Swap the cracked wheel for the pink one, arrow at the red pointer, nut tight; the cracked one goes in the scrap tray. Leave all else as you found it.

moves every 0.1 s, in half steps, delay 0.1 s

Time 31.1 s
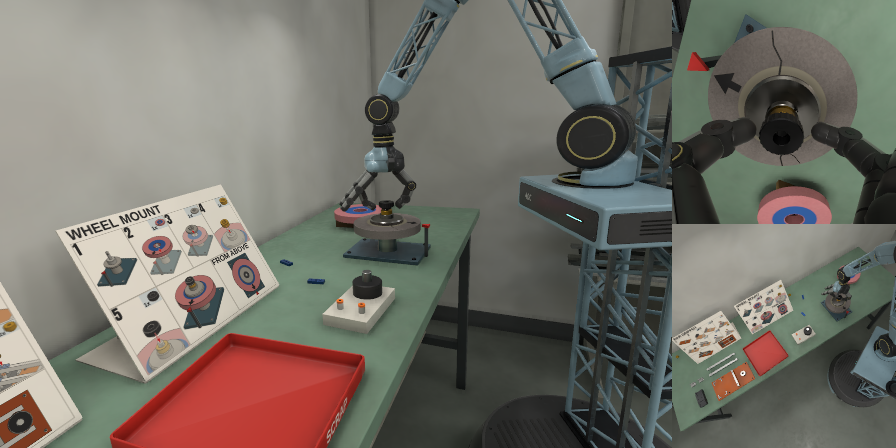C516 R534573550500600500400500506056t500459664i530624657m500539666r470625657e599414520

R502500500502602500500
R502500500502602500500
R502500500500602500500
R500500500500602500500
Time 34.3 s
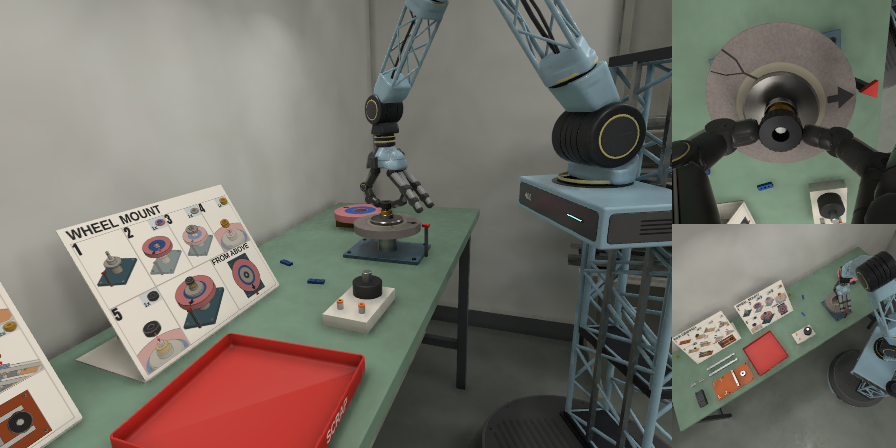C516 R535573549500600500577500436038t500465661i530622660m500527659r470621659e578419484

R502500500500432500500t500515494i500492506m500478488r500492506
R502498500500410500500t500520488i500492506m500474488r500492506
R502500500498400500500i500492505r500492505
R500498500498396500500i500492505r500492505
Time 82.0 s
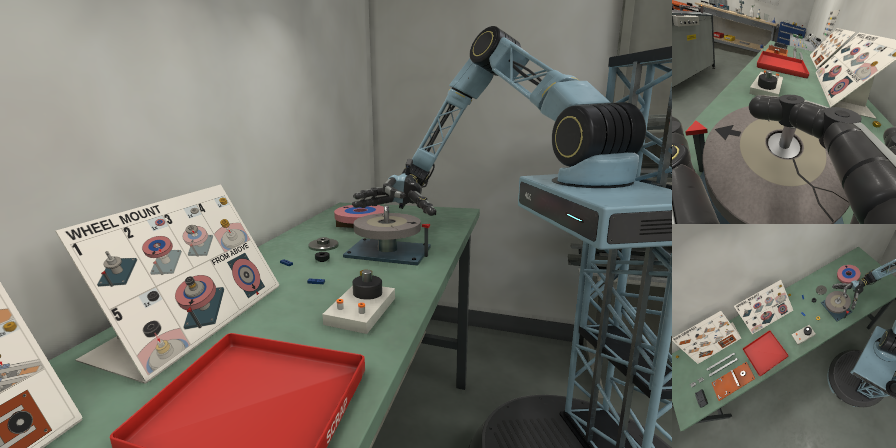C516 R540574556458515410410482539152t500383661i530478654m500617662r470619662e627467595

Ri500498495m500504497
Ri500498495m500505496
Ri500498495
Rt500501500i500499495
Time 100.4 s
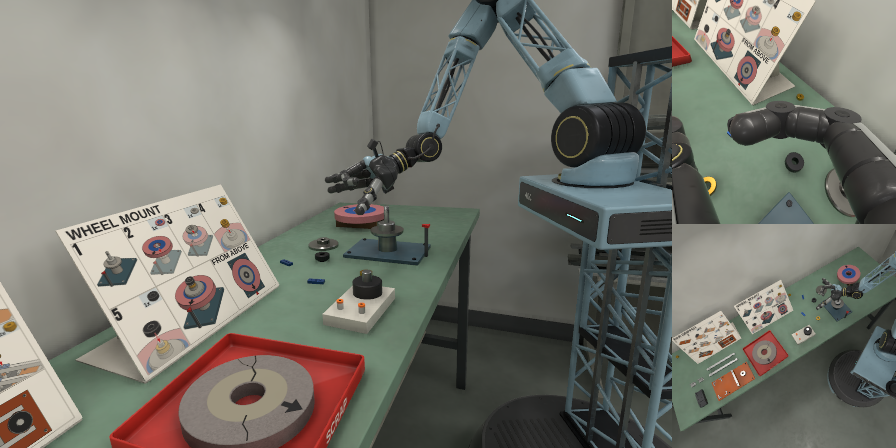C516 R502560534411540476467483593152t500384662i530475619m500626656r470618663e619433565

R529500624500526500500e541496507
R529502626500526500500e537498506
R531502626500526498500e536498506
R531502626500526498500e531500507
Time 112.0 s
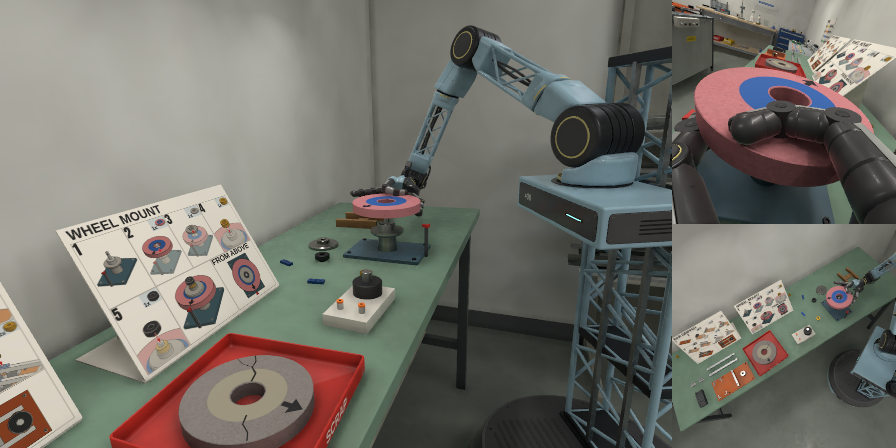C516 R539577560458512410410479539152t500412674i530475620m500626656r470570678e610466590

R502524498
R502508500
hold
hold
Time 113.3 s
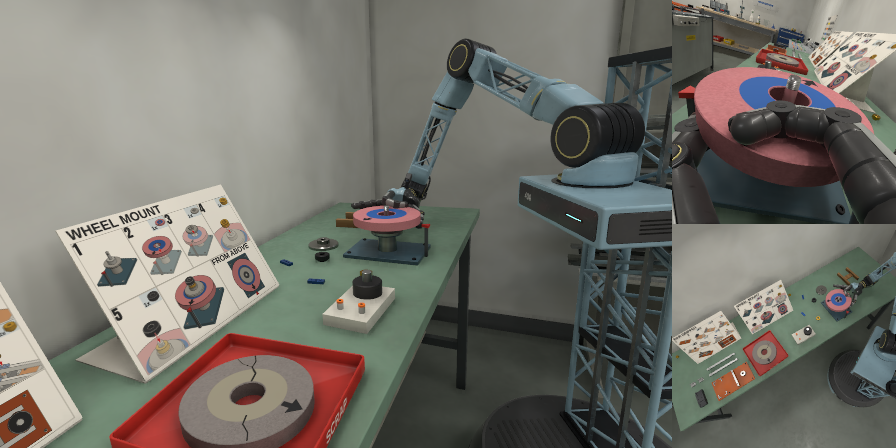C516 R539585560458511410410480539152t500412674i530475620m500626656r470570678e609473593

R500504498
R500504500
hold
hold
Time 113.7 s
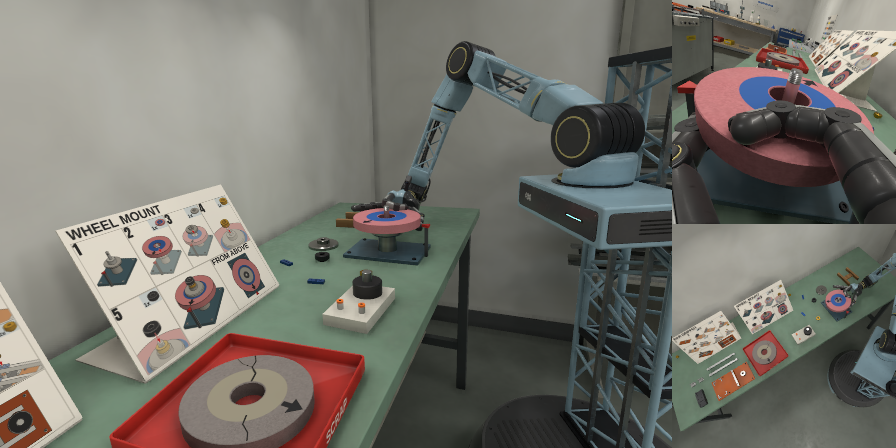C516 R539587560458511410410480539152t500412674i530475620m500626656r470569678e608475594

hold
R502500498
R500506498
R500510498
R500510500
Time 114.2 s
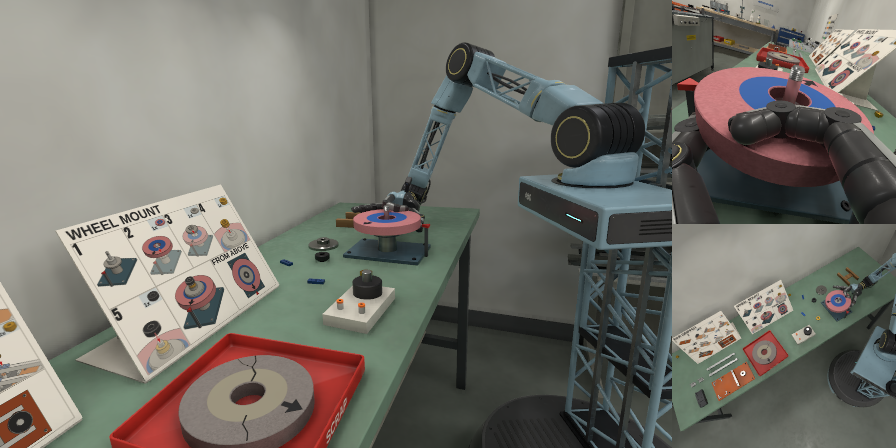C516 R539589560458511410410480539152t500412674i530475620m500626656r470570678e608476594

R500510500
R500508500
R500502498
hold
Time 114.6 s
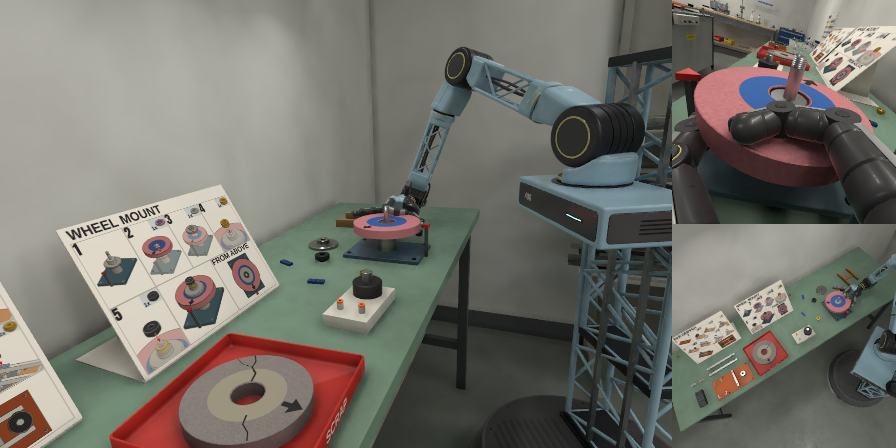C516 R539591560458511410410480539152t500412674i530475620m500626656r470570678e608479595

hold
R500500498495502503500t500501503i500500498r500501502
Rt500495500r500511498
R500500498t500489496i500500497r500516496
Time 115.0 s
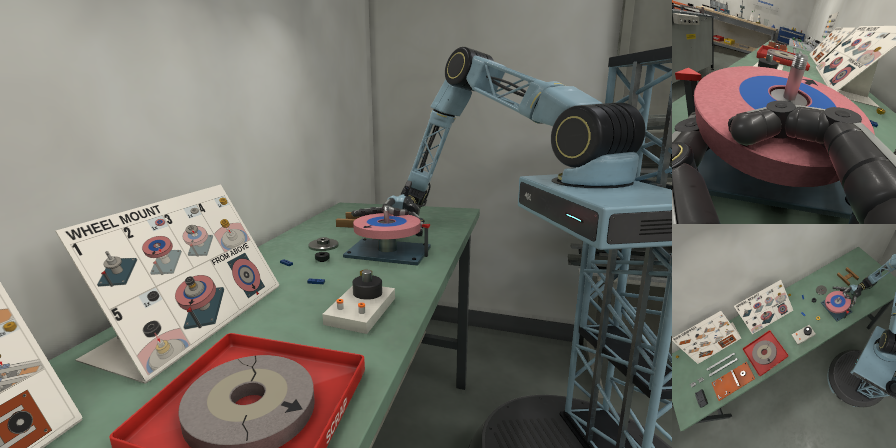C516 R539591560458511410410480539152t500411675i530475620m500626656r470571678e608479595

Rt500480490i500499495r500516496
R500500500t500477487i500498494r500516495
Rt500478486i500497495r500516495
Rt500489493i500497496r500516494
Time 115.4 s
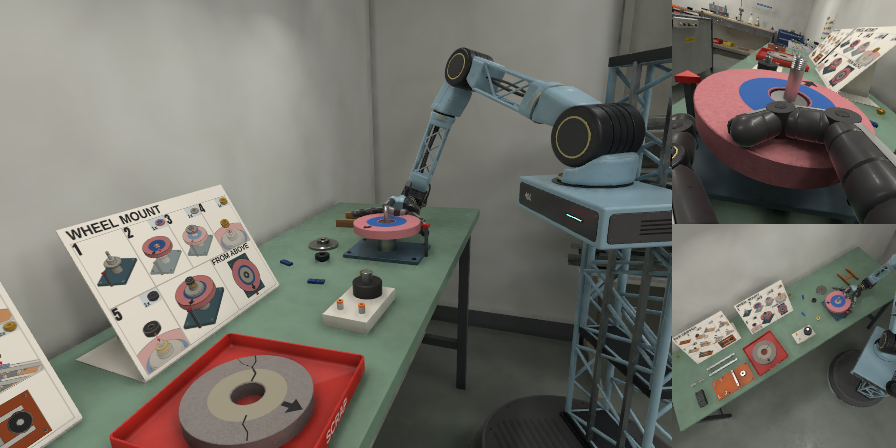C516 R539591560458509410410481540152t500391666i530475618m500626656r470585675e608479595

Rt500496498i500497498r500516494
Rt500499500i500497500r500515493
Rt500498499i500501502r500511495
R502506500504500501500t500496497i500502503r500507497
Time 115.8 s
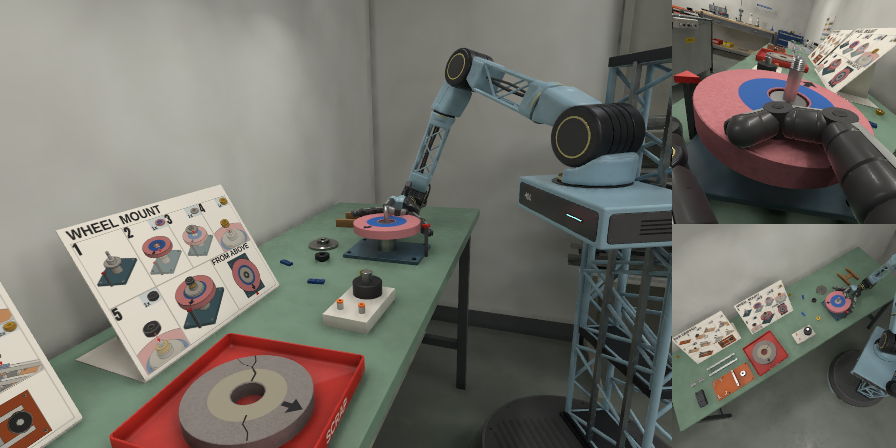C516 R539591560458509410410481540152t500384661i530473618m500626656r470601669e608480596

Ri500504504
Ri500504504r500504499
R500504502i500503505r500504499
R504492509r500504498
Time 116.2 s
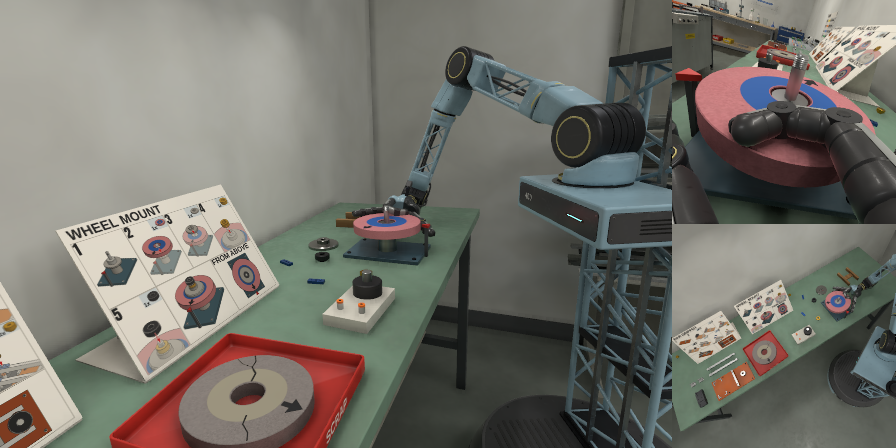C516 R539591560458511410410480540152t500380658i530476619m500626656r470608666e608479595

R507478516i500500504r500505498
R508462520i500498501r500505497
R509448516t500503503i500497497e507460485
R506426512505500497500t500504503i500498496r500504498
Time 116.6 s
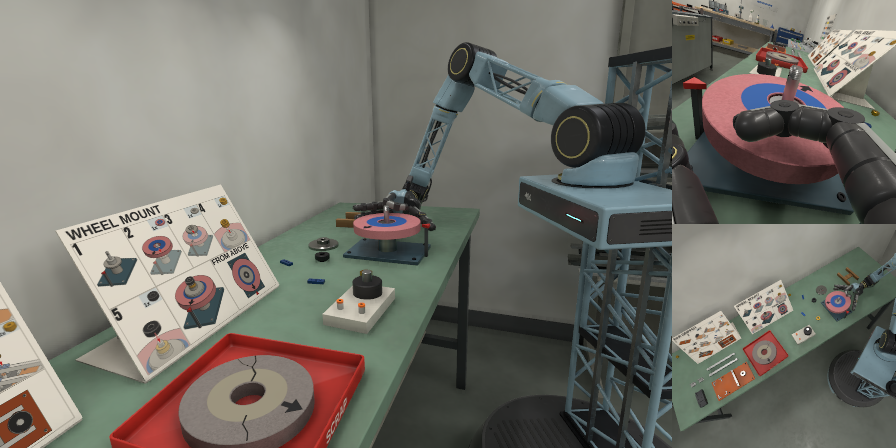C516 R541586563458511410411480540152t500380658i530476623m500626656r470614664e610476595

R503412505513500495500
R501420496527498490500r500503498e532388442
R497440487540498487500t500501501r500504497e545388436
R493454484549498484500r500504497e551388430
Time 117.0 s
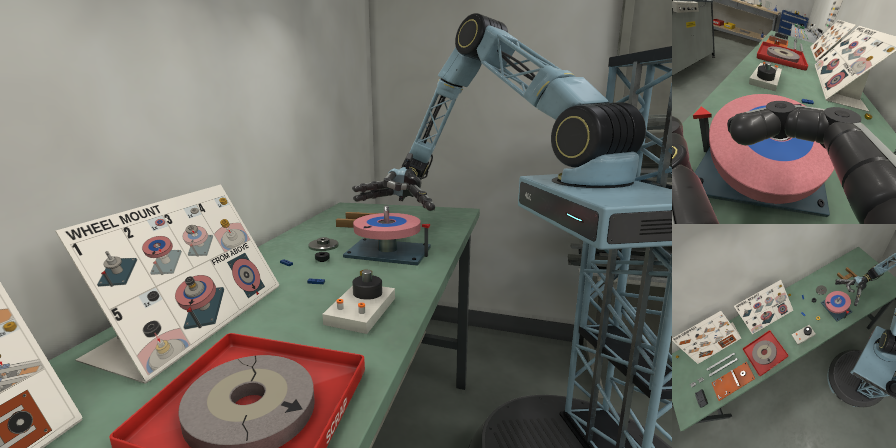C516 R541571564459525412409480537152t500384661i530475620m500626656r470618661e613458586

R492462480553496481500r500503498e545390420
R491468477558496478500r500503498e537394410
R489474475561496477500e529398400
R490476473563496475500r500503498e519406391
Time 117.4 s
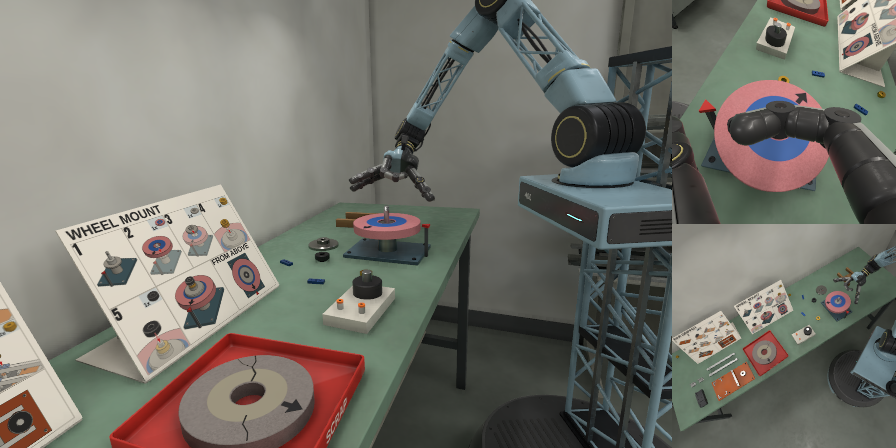C516 R539565560466561428406480527152t500384662i530475620m500626656r470623658e622436570

R490480471565494476500r500503498e507416387
R488482471565494476500e493426386
R488488471563494475500r500501499e480438391
R486494470561494475500e469454401
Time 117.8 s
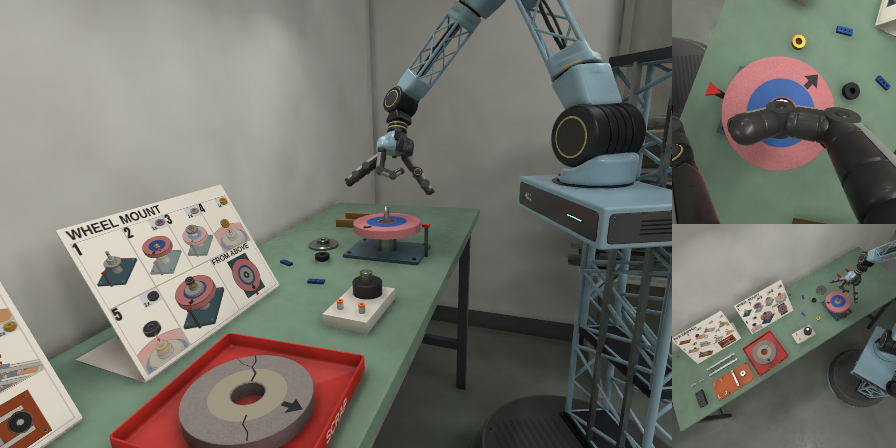C516 R538561555481590461402487517152t500384662i530475620m500626656r470626655e624419549

R488508473555494476500r500501499e458472423
R489520477550494477500r500503497e449486443
R493544484537496484500e444504477
R495570493520498492500e442522511
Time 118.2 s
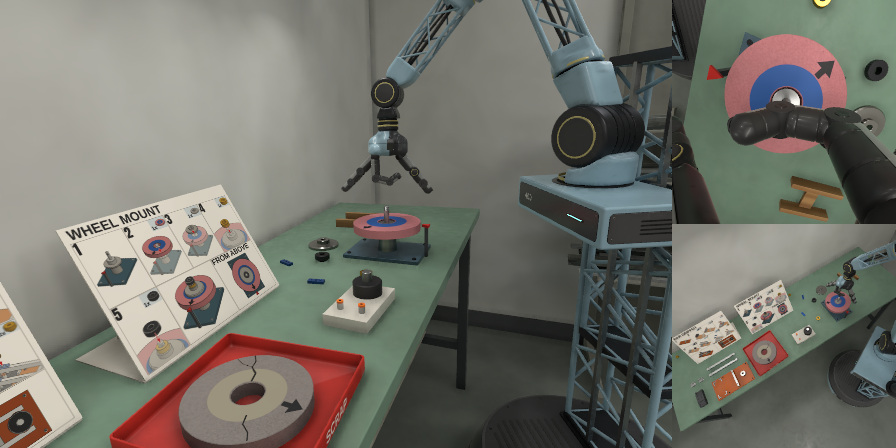C516 R535564551497600495401498510152t500384662i530475620m500626656r470625657e617413533

R502580498e443528524
R502566500e453524518
R502538498e472514508
hold
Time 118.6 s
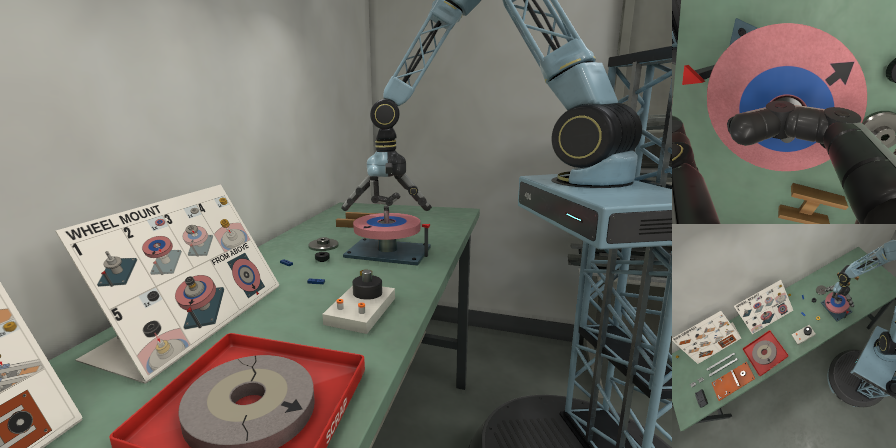C516 R535578550499600500401499510152t500385662i530475620m500626656r470625656e606417536

hold
R500500500
hold
R500500500
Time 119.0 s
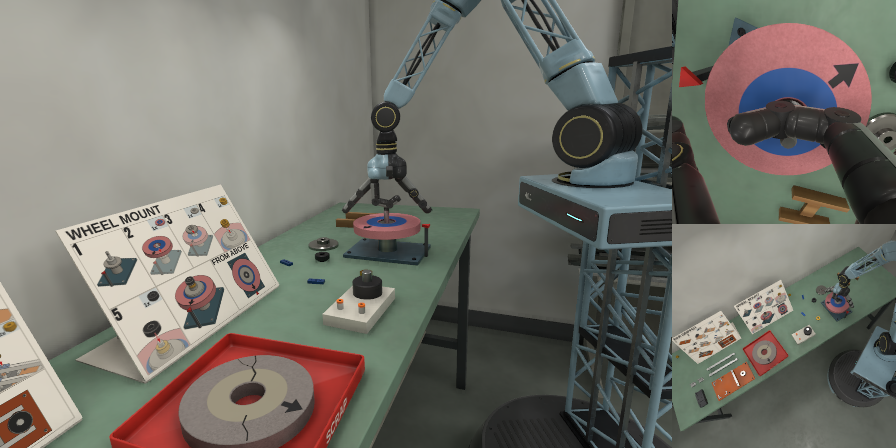C516 R535579550499600500401499510152t500385662i530475620m500626656r470625656e605418537

hold
R500508500
R500520500
R500530500
R500532498
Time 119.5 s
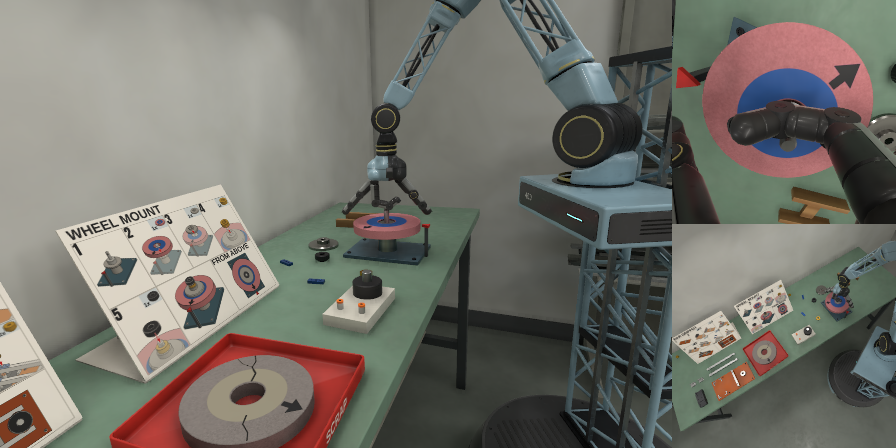C516 R535580550499600500400499510152t500385662i530475620m500626656r470625656e604419537

R500532498
R500528500
R500522500
hold
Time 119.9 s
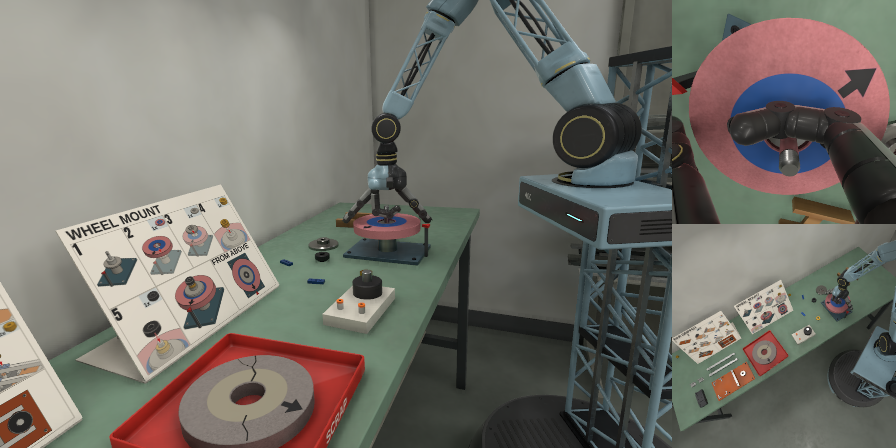C516 R535587550500600500401500510152t500385662i530475620m500626656r470625656e599422540

hold
Rt500499499
Rt500504503m500499501r500502498
Rt500523514m500487511r500494506
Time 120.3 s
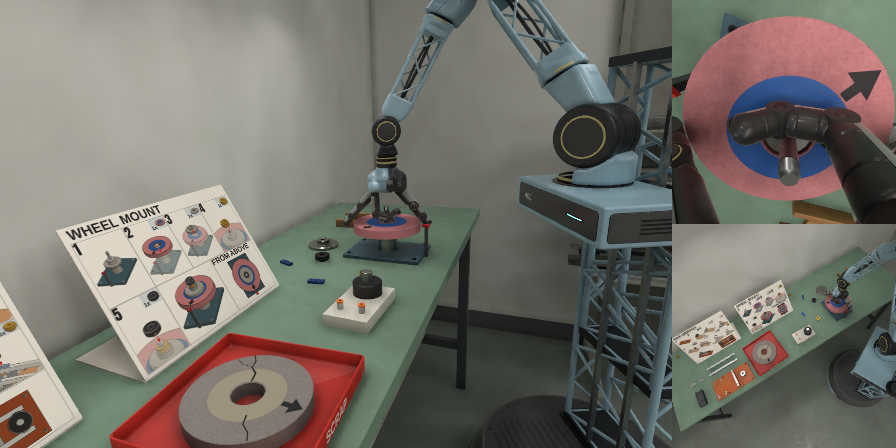C516 R535588550499600500401499510152t500384662i530475620m500626656r470625656e598422540

Rm500486511r500487511
Rt500524513m500486511r500486511
Rt500524512m500486510r500489508
Rm500486510r500486510
Rt500521511r500485510
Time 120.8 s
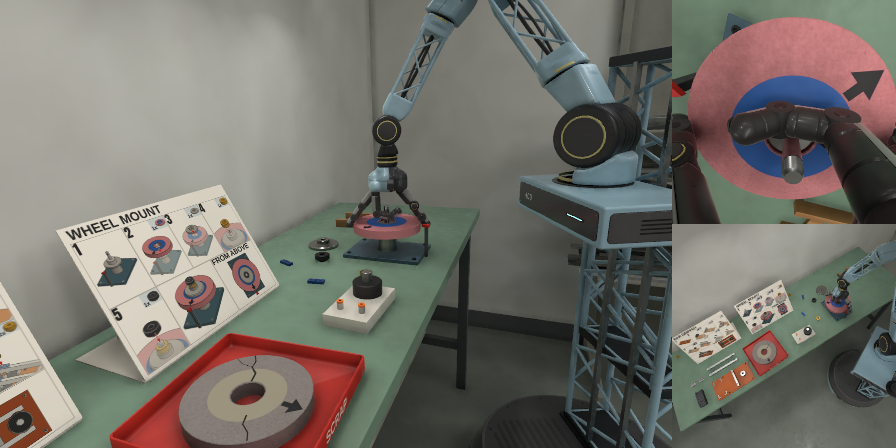C516 R536588550500600500401500510152t500392667i530475620m500620661r470618663e599422540

Rt500517510
Rt500514509
Rt500513508r500487509
hold
hold
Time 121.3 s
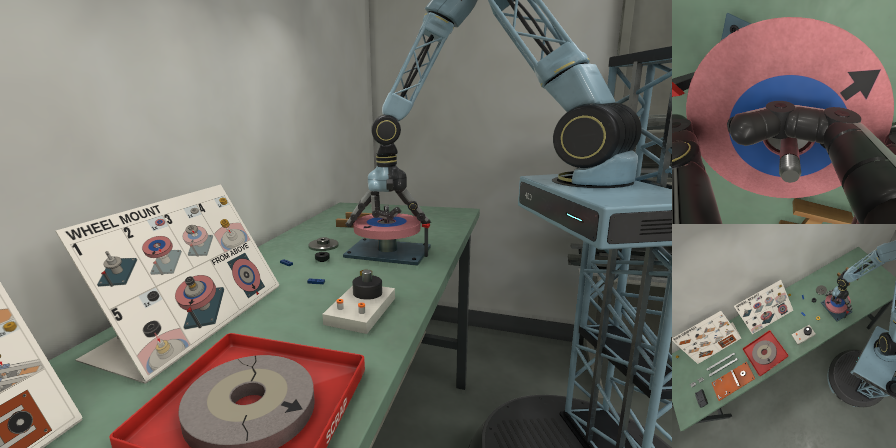C516 R535587550500600500401500510152t500389666i530475620m500617663r470615665e598422540

R498506502500486500500
R500506502500470500500
R500506502498448502500
R499508504498432502500
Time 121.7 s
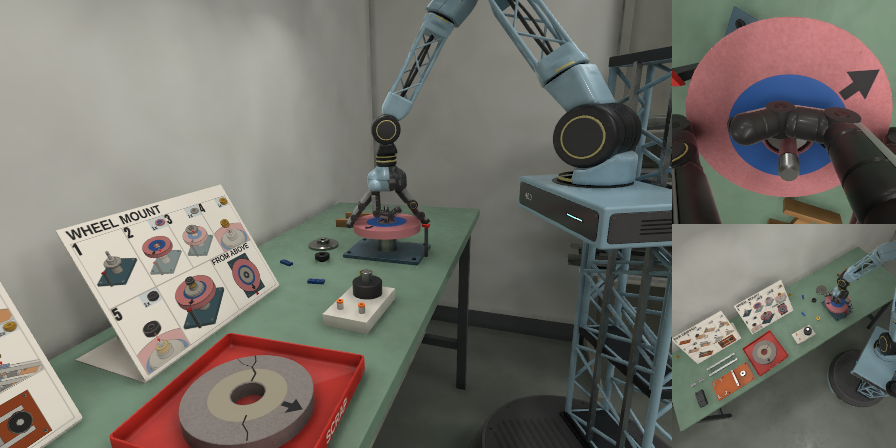C516 R535587550500600501400500498152t500389666i530475620m500616664r470614666e599422540

R497508503500424502500
R497508503500424500500e519518543
R498508502498424500500e520522546
R498508502498424502500e520522546
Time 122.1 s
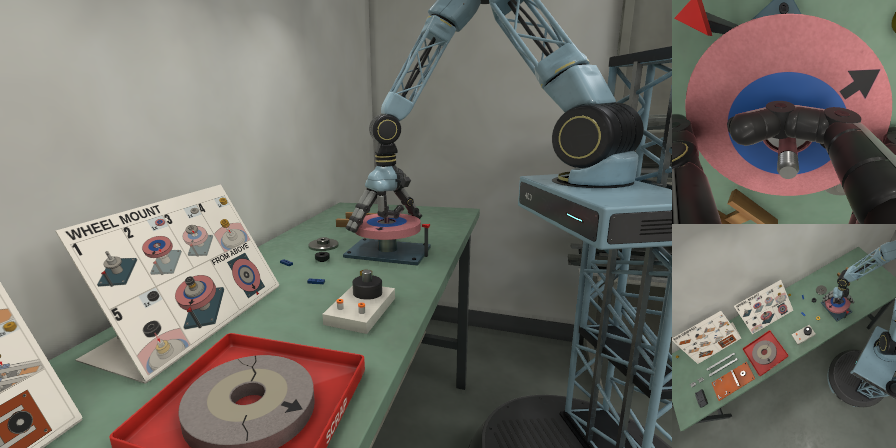C516 R535587551500600501413500450152t500389666i530475620m500616664r470613667e602424546

R498508502498424502500
R498508502498424502500
R496510501498424500500
R496510499498422500500
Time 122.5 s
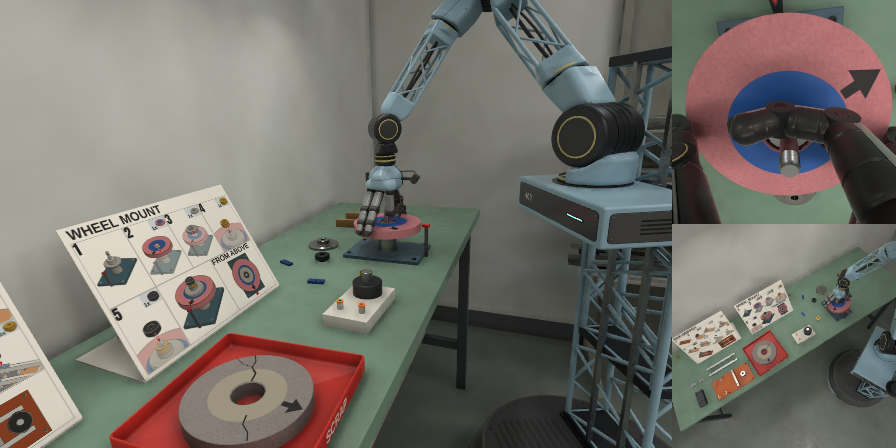C516 R535587551500600501449500414152t500390666i530475620m500615665r470613667e607427554

R496508499498422502500
R498510502498424502500e520530546
R496510499498424500500e518532547
R496510499498426500500e516534547
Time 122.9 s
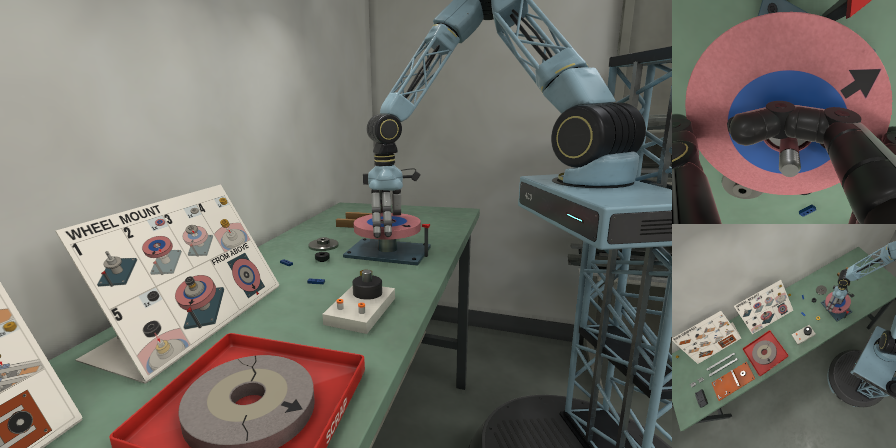C516 R534587551499600501498501400152t500390666i530475620m500615665r470613667e610431560

R496510499498438500500e514528538
R498510500498454500500e509524531
R498508500498472500500e503518521
Re499512514
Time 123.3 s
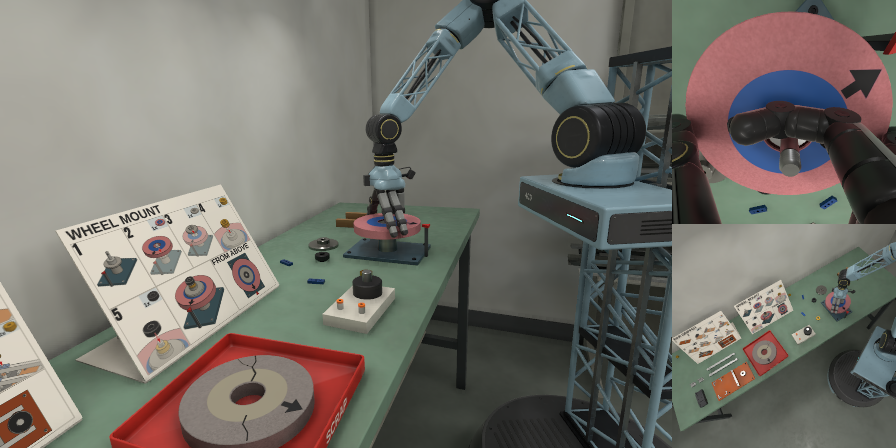C516 R533587551499600501534501406152t500390666i530475620m500616665r470613667e613435567

hold
hold
Rt500491493m500512490r500512490
Rt500486488m500513488r500513489
Rt500484486m500513488r500513488
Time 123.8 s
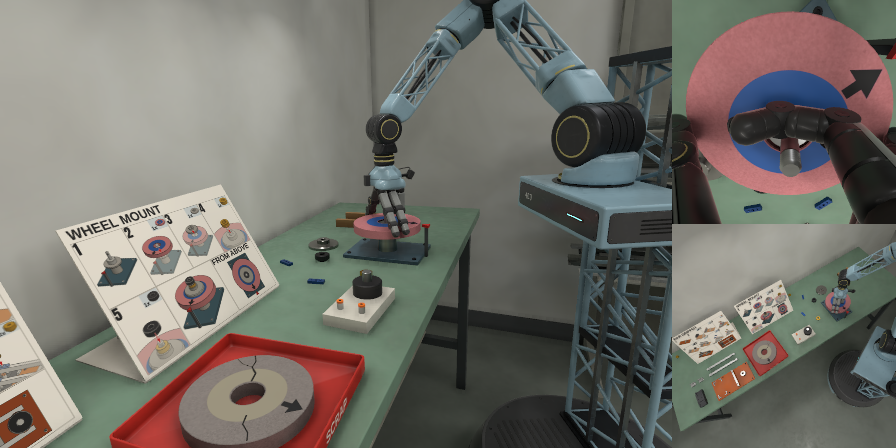C516 R533587551499600501537501407152t500388665i530475620m500619662r470617664e613436567

Rt500485486m500508493r500510491
Rt500497498m500501499r500504497
Rt500505504m500498502r500501500
Rt500510509
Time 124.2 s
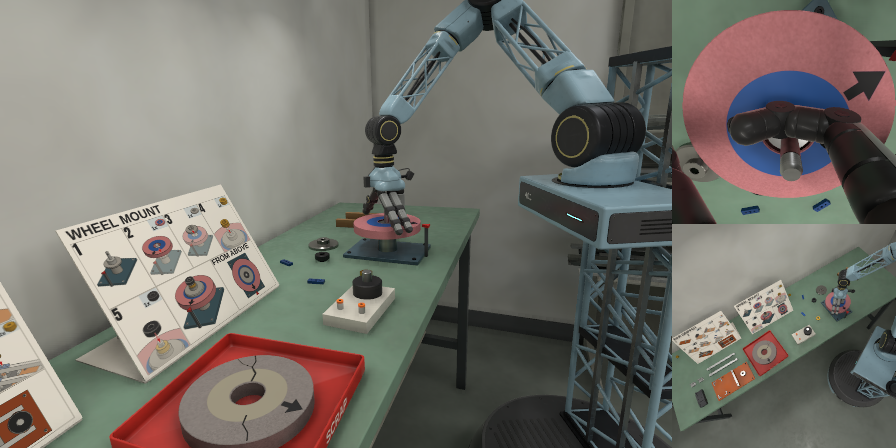C516 R533588551499600500538500408152t500374653i530475620m500628653r470629653e613437568

Rt500509507m500502498
Rt500507505
Rt500504503
Rm500502498
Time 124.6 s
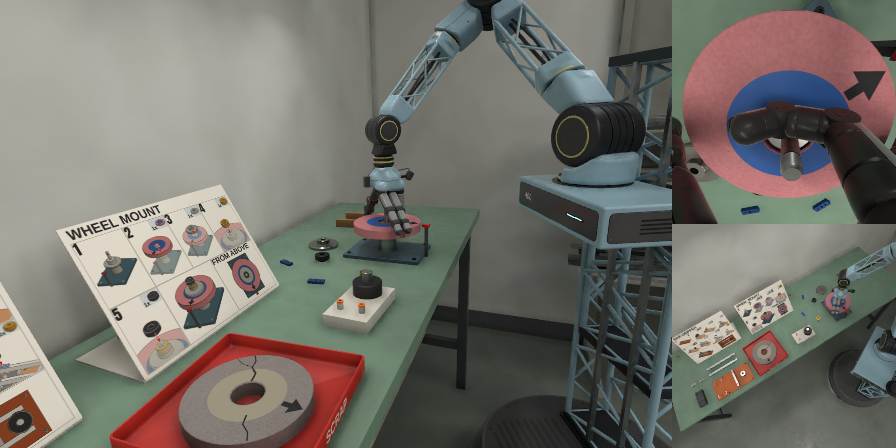C516 R533588551499600500538500408152t500385661i530475620m500626656r470626655e613437568

Rt500501501
R500498500
R500486500
R500472500
R500456500
R502448500
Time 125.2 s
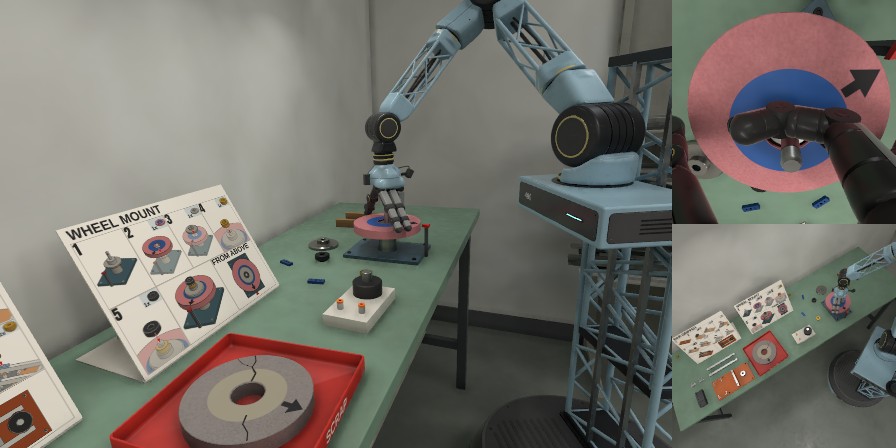C516 R533585551499600500538500408152t500386662i530475620m500626656r470626655e615435567

R500452500
R500466500
R500484500
hold
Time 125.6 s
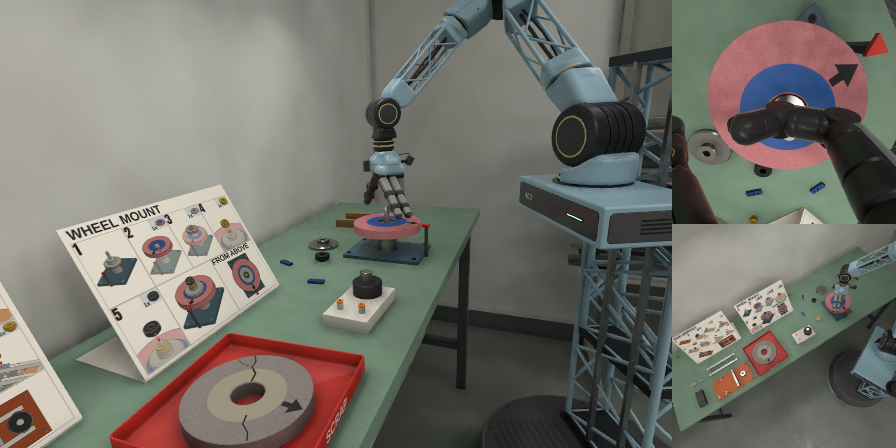C516 R533576551499600500538500408152t500386662i530475620m500626656r470626655e620431564

hold
hold
R500478500t500524513i500512528m500465521r500498502e513494495
R498454500500504500500t500527513i500573562m500459522e523484487
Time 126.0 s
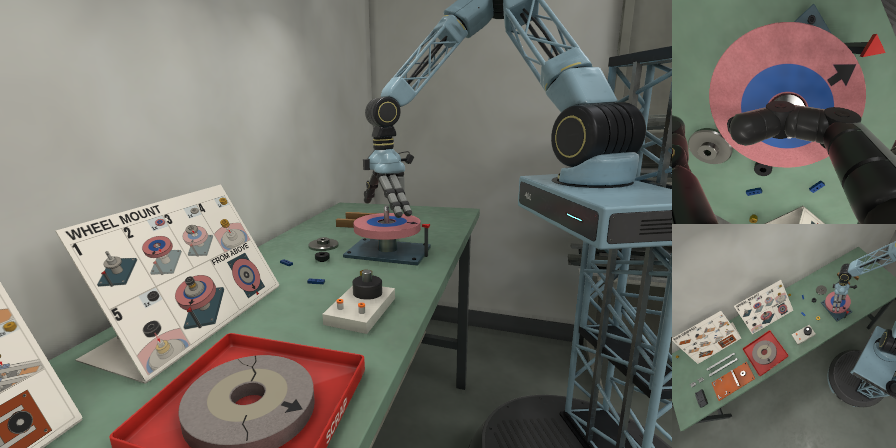C516 R534575551499600500538500408152t500386663i530475620m500625656r470626655e620430564

R487440505500522500500t500528512i500647535m500460518e516476475
R470446514500546500500t500520505i500638508m500477505e497476469
R452468522500570500500t500515502m500486501e472486471
R445490526500584498500t500514500m500489500e452496477
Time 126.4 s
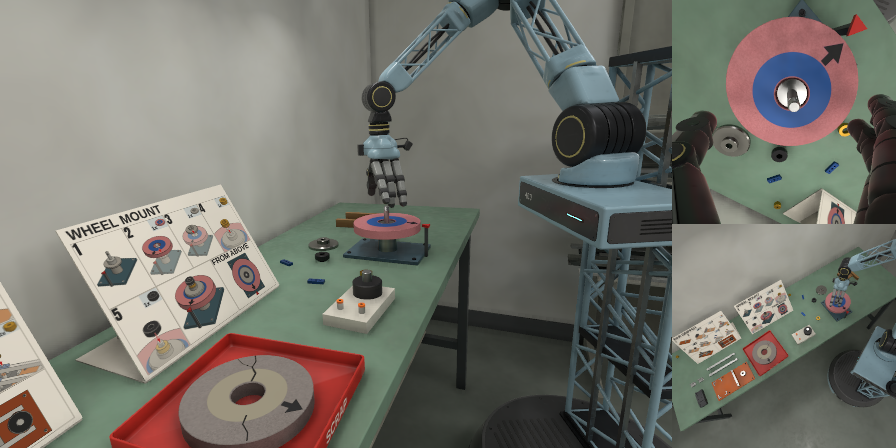C516 R530564553499600500517500401142t500416676i530611668m500581678r470625657e623426559

R440502527500590498500t500513500m500489500e441504480
R440502527500592500500t500512500m500489500e443504481
R442500528502592500500t500507500m500489500e445504481
R442502528502592500500m500489500
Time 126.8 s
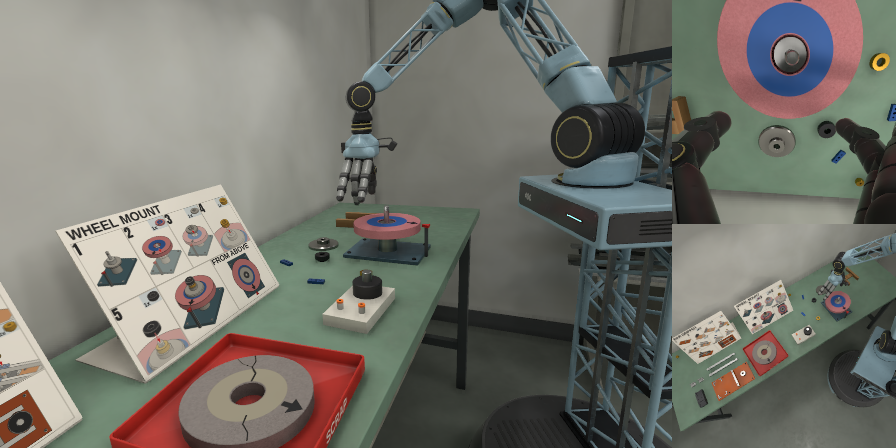C516 R518564559500600499454499411113t500431676i530622660m500567678r470624657e612426555

R438504527502592500500t500504500m500488500
R440502527502592500500t500506500m500488500
R440500527502590500500t500508500m500488500
R442502528502590502500t500509500m500488496e448516486
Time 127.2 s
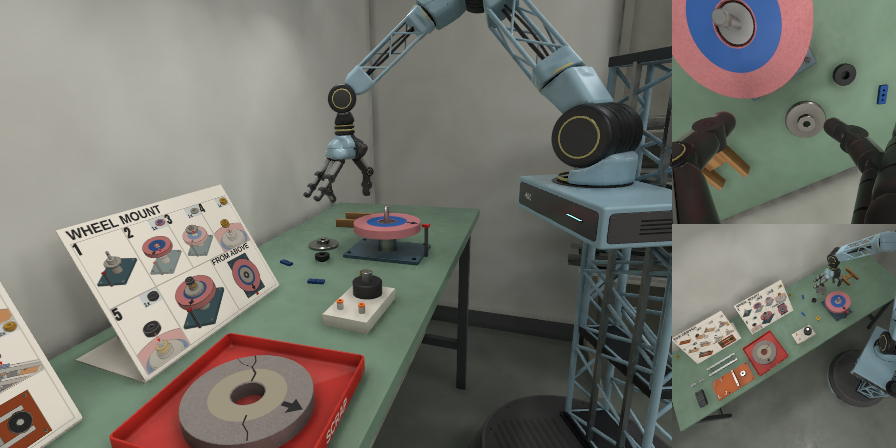C516 R506564565500600500409500458095t500435676i530622660m500553678r470624657e600428551

R440506527502592502500t500509500m500488491e449520488
R442512530502592500500t500509500m500488486
R440524527502592500500t500509500m500496493
R441540526502588500500t500509498m500497493
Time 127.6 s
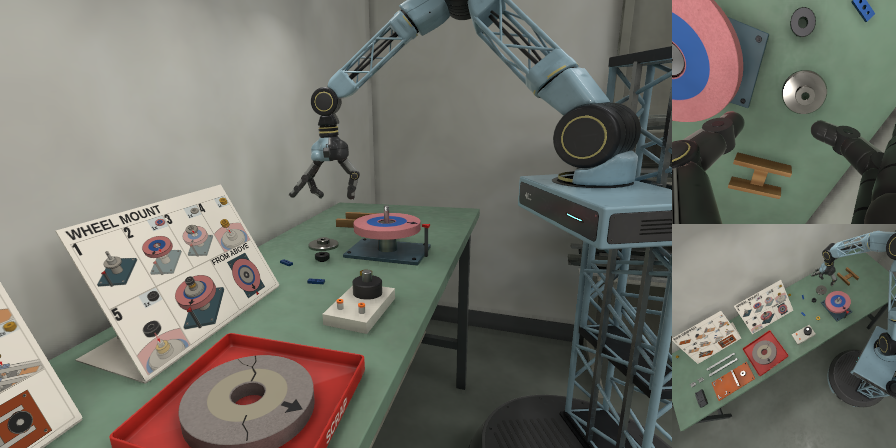C516 R493566571500600500403500523069t500445676i530622660m500537667r470624657e588433548

R452568522502574502500t500510493m500498495
R465594517502554502500t500511488
R482608508502530502500t500511484e451556518
R493604503t500510495i500502498m500493497r500498502
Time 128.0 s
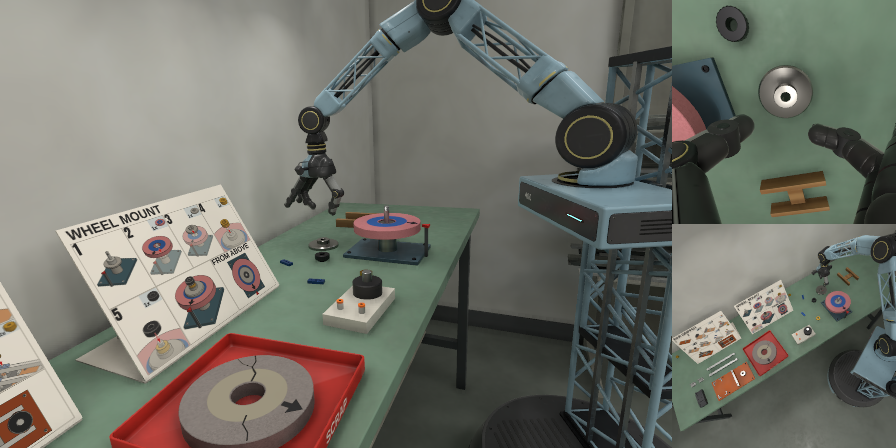C516 R484581575500600500424500565054t500458668i530622660m500535661r470624657e575442547

R502582500t500498501i500503497m500500499r500500499
R502558498t500498499m500501500
R502530498t500501497i500503497m500500501r500501499
R502512498500500500500t500501494i500505496m500502501
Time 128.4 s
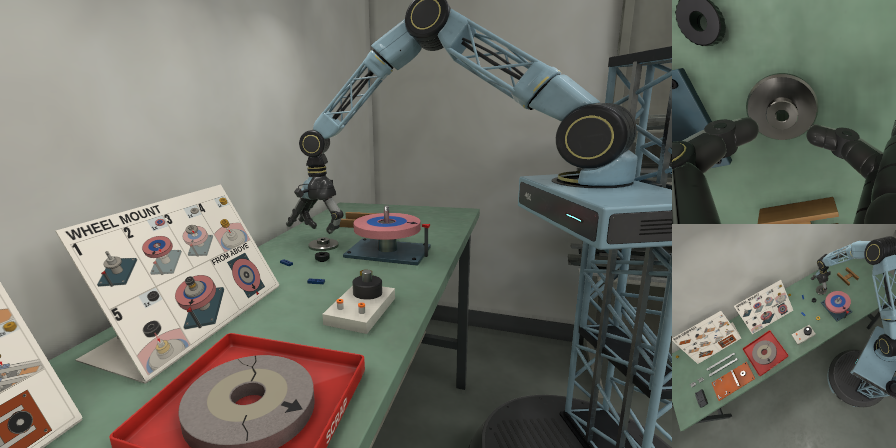C516 R484596575499600500426500567049t500462663i530621660m500534660r470623657e568451550

hold
Ri500504497
Ri500501499
hold
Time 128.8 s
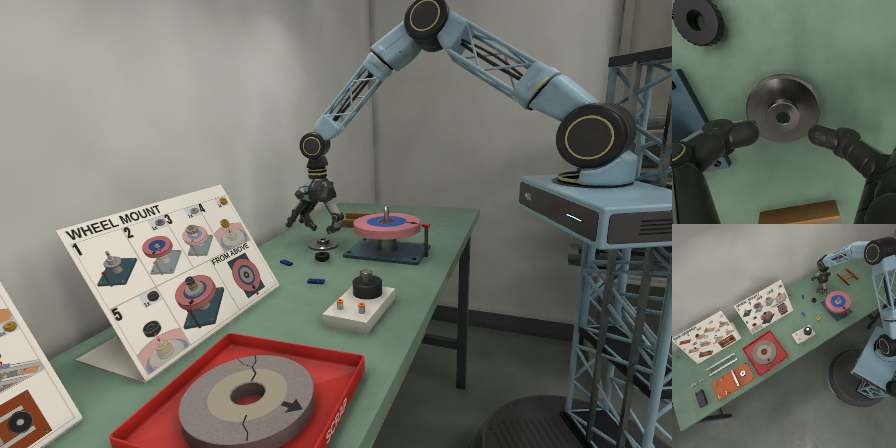C516 R484597575500600500426500567048t500463658i530626656m500535661r470625657e567452550

hold
R500512500
R502526502i500502498
R502538502
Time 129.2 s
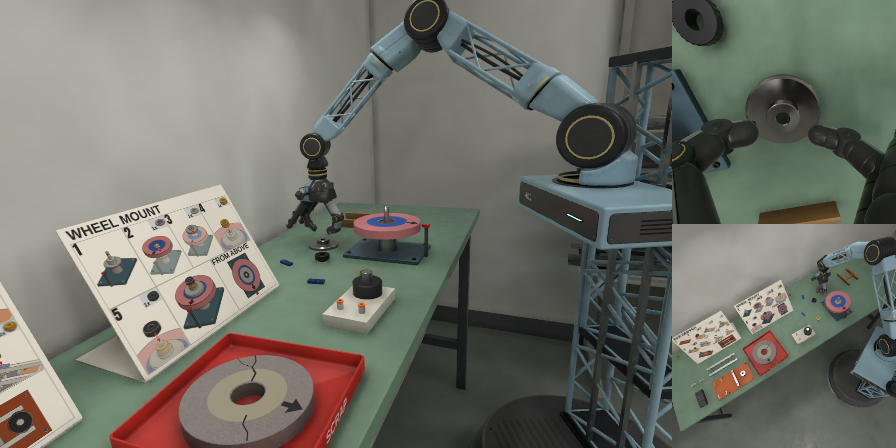C516 R484598575499600500426500567049t500462658i530623659m500535661r470625657e567452551

R502538502
R500530500
R500522500
R500516500
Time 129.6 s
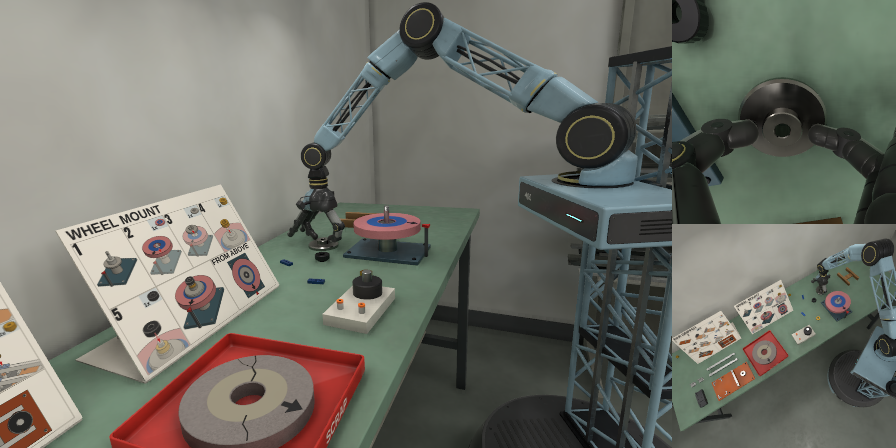C516 R484605575500600500426500567049t500462658i530623659m500535661r470624657e565456552

R500514498
R500510498
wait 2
Rt500504500i500502498m500497501
Rt500505500m500495500
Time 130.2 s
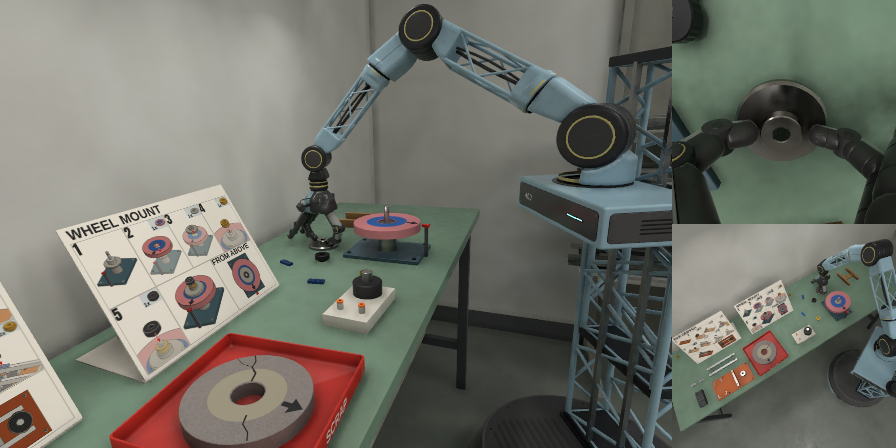C516 R484607575499600500426499567049t500463658i530623659m500535660r470624657e564457552

hold
Rm500496500
Rt500497501m500496501
R500506500m500496501
